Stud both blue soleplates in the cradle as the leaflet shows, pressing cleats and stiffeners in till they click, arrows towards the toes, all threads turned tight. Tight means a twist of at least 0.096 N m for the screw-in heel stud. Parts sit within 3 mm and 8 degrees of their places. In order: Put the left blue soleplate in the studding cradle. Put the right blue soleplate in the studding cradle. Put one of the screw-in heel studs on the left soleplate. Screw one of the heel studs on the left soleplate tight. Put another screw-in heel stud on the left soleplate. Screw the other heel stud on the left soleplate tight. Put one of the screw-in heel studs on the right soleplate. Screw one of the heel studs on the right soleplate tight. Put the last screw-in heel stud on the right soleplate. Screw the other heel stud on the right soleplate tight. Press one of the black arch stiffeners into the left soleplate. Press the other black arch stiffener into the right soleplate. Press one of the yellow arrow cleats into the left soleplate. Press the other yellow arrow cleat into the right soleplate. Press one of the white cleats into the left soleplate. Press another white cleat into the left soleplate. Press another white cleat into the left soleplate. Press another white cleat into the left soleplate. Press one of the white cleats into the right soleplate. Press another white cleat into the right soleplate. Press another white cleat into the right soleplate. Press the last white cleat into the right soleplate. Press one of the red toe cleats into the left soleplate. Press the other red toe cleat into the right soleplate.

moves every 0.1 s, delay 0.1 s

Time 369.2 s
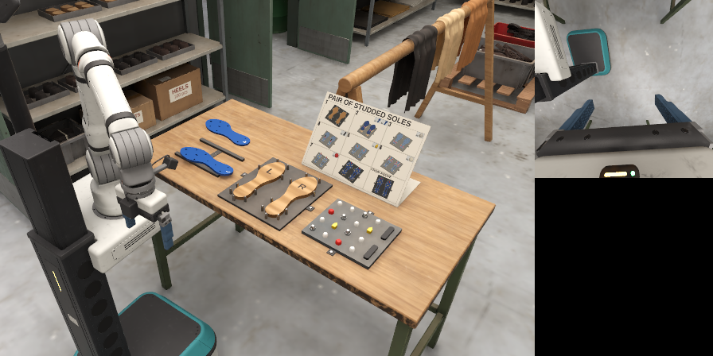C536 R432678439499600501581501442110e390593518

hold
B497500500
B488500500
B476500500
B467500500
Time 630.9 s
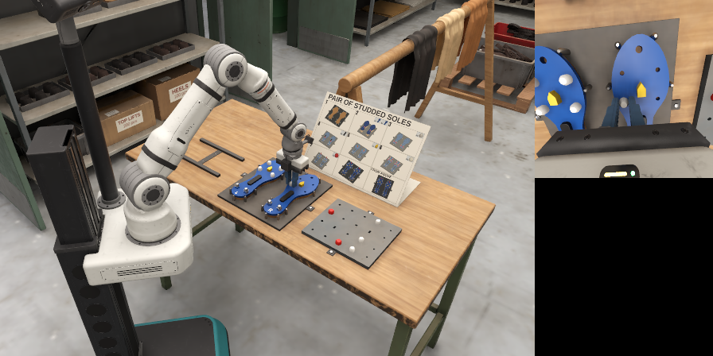C536 R523750580500600500575500434025e472620546

hold
R500498500
R500491499
R501484497500500500505
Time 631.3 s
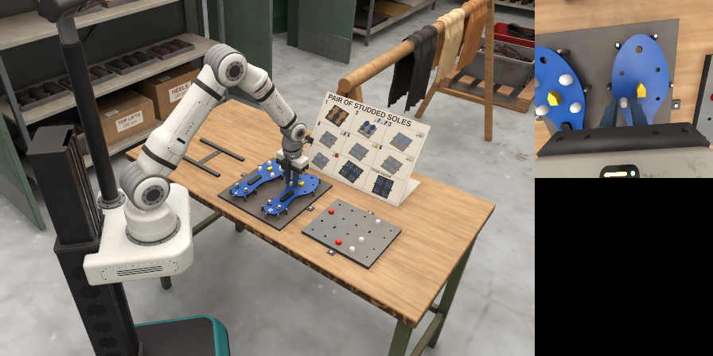C536 R523749580500600500575500434022e471619546

R507477490
R514475481
R526482468
R534492457
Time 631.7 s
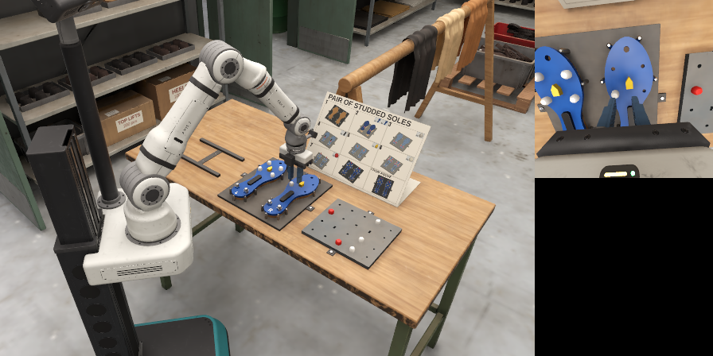C536 R528740573500600500576500434027e470615540

R539500450
R540501449
R540501449
R540501449
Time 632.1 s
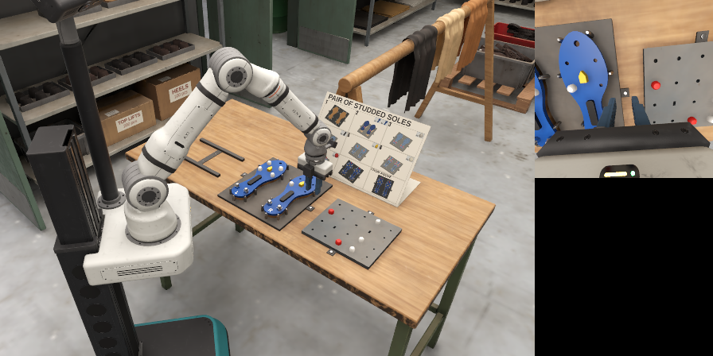C536 R543740553500600501575501434027e478618530

R540502448
R540502448
R540502449
R540502450
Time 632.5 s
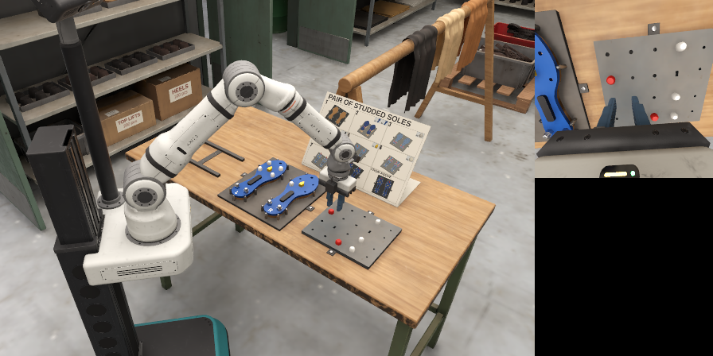C536 R559741532500600501575501434027e487624520

R537502453
R532504459
R524509469
R517513479
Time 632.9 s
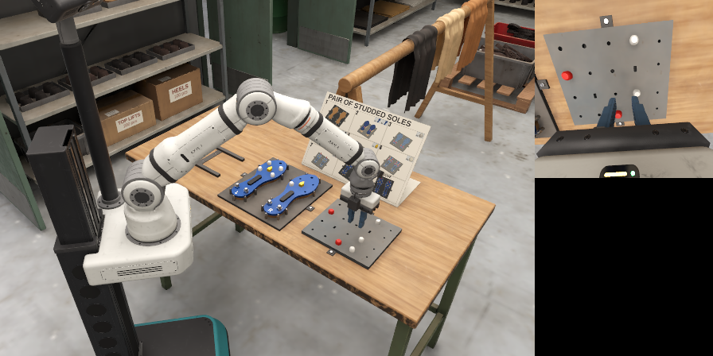C536 R572743515500600501575501434027e494632511

R509513489
R504509495
R500505499
hold
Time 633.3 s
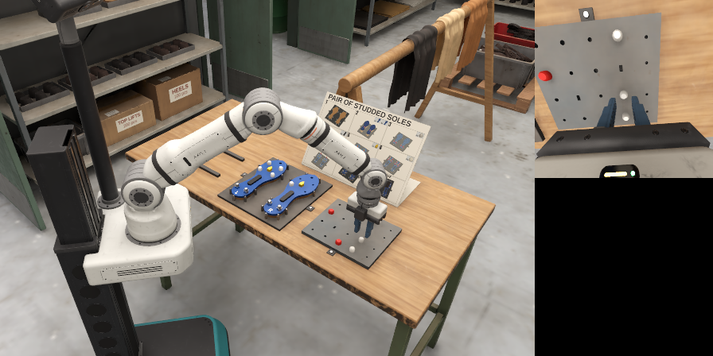C536 R574747512500600501575501434027e497636510

hold
R500499501
hold
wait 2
R500506500
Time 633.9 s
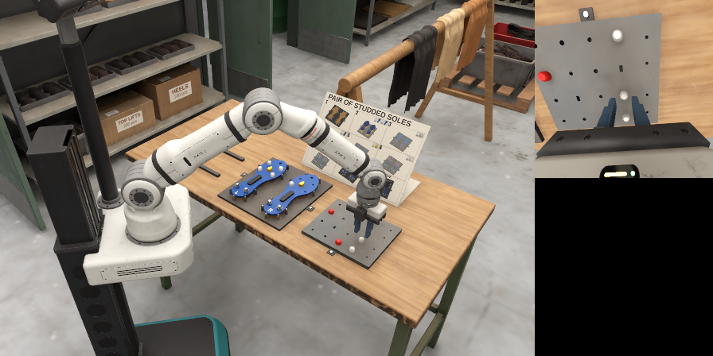C536 R574747512500600500575500434027e497636510

R500512501
R500516501
R500515501
R500511500
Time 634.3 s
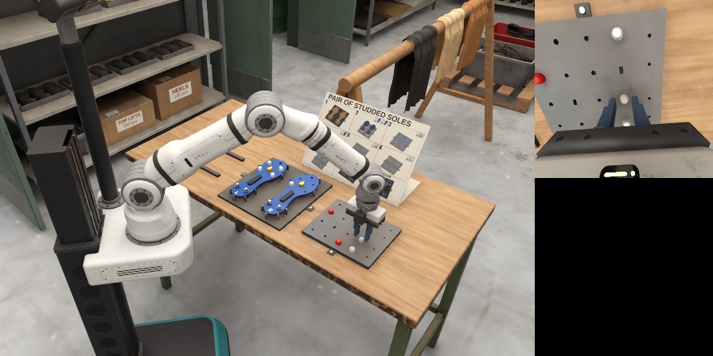C536 R574752512500600500575500434027e499639510

R500507500
R500504500
hold
hold
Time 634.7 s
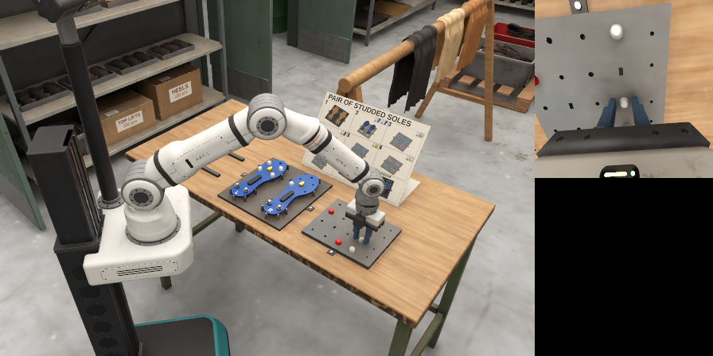C536 R574755512500600500575500434027e499640510

R500499500499499500473
hold
R500499500500500500500
hold
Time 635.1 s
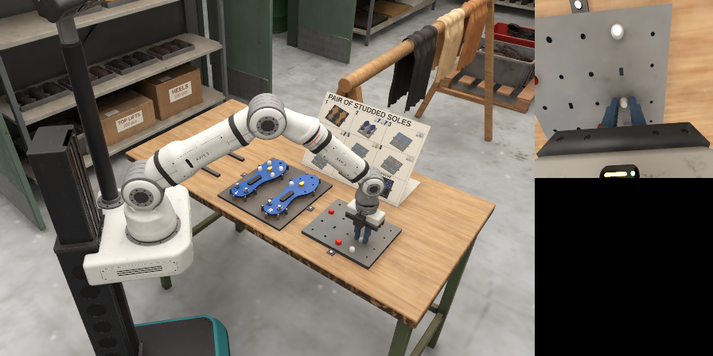C536 R574754512500600500576500435016e499640510

hold
R500500500
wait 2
R500496500
R499490500
R499480501
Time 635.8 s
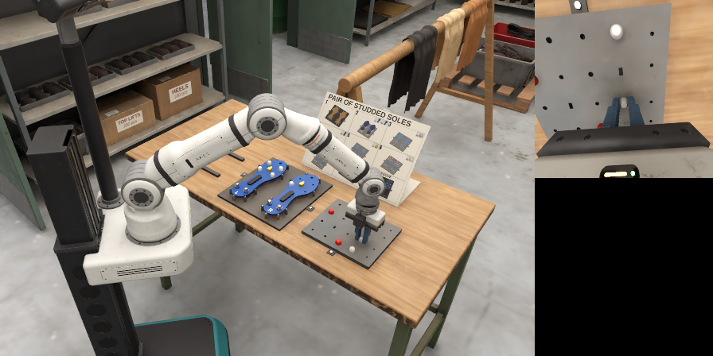C536 R575754512500600500576500435015e499639510

R497472503
R490466514
R480466526
R469476542
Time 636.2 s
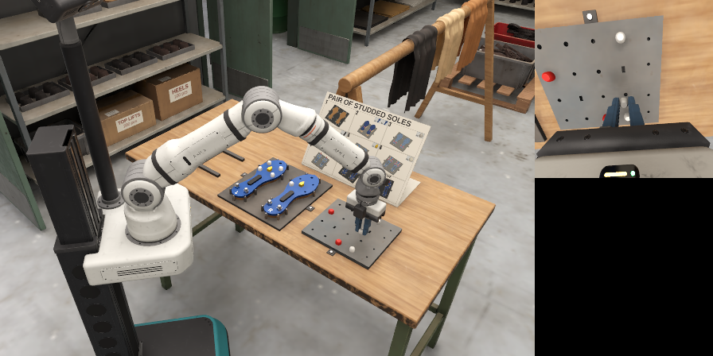C536 R572742516500600500576500435015e493630513

R462488552
R458496558
R457496559
R457496559
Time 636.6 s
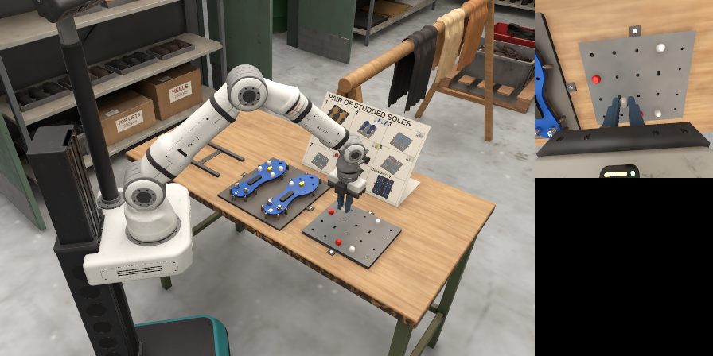C536 R560738534500600500576500435015e485623521

R458497558
R461498554
R465499548
R472502538
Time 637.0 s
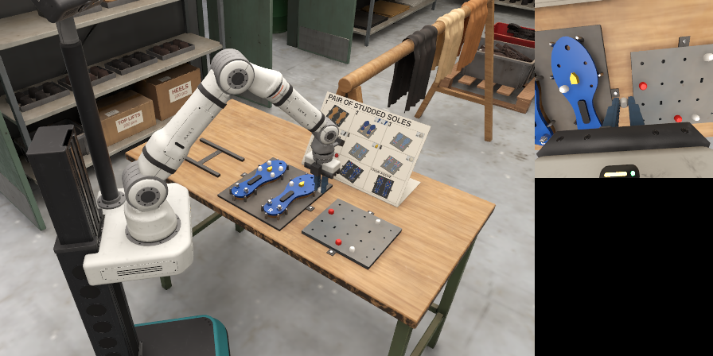C536 R543736557500600499576499435015e476617532

R479505529
R488507517
R495507507
R499504501
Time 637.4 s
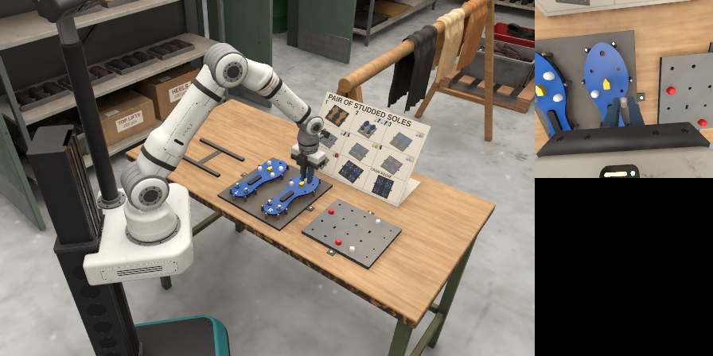C536 R534738569500600499576500435015e472616538

R500502500
R500500500
hold
hold
hold
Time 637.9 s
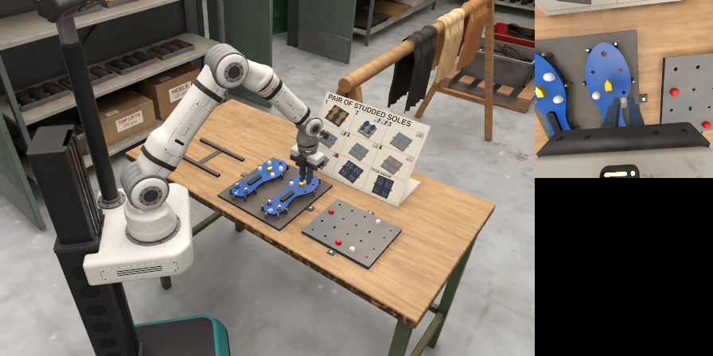C536 R534739570500600500576500435015e473617538

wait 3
R500506500
R500513500
R500517500
R500516501
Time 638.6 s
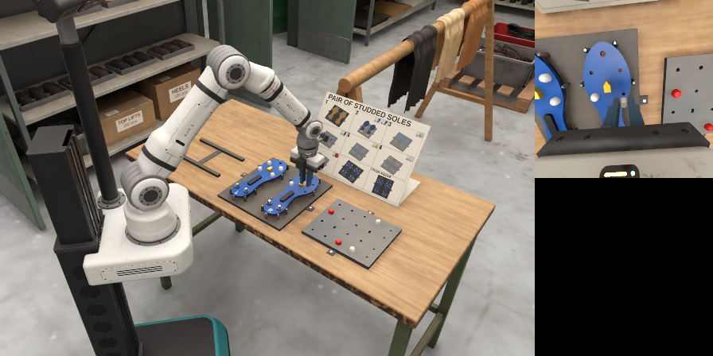C536 R534743570500600500576500435015e475619539

R500513500
R499511500
R500508500
R500507500
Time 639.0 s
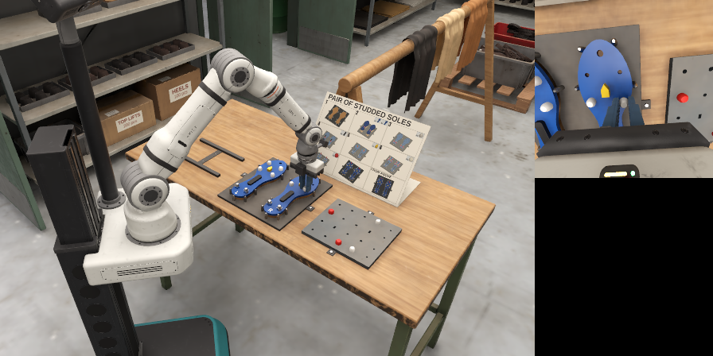C536 R534748570500600500576500435015e477621541

R500506500
R500507500
R500508500
R500510500
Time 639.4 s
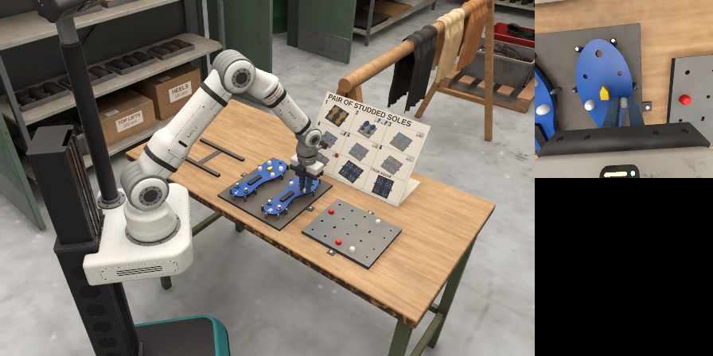C536 R534749570500600500576500435015e478622541

R500511500
hold
hold
R500505500
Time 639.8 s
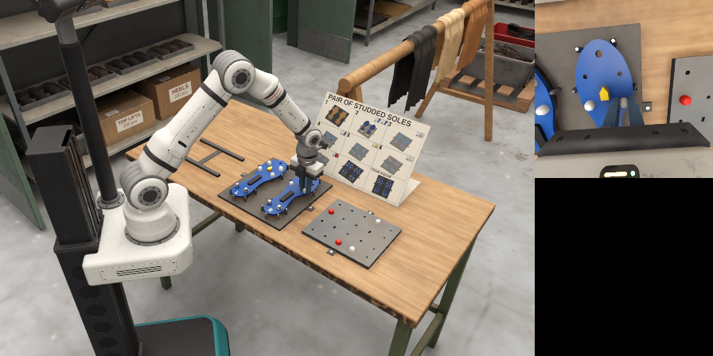C536 R534750570500600500576500435015e478622541

R500501500500500500510
R500501500500500500507
hold
hold
hold
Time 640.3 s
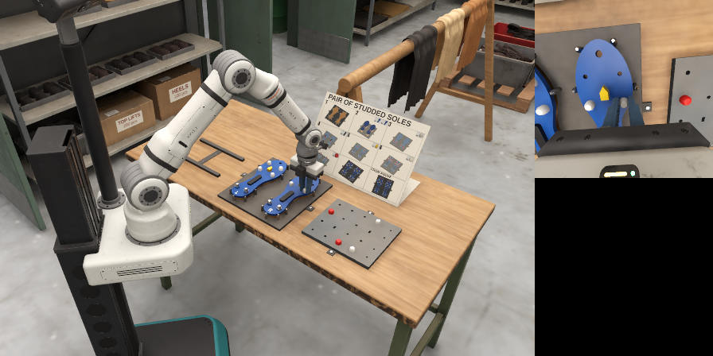C536 R534750570500600500576500435015e478622541

hold
hold
hold
R500498500
R500491499
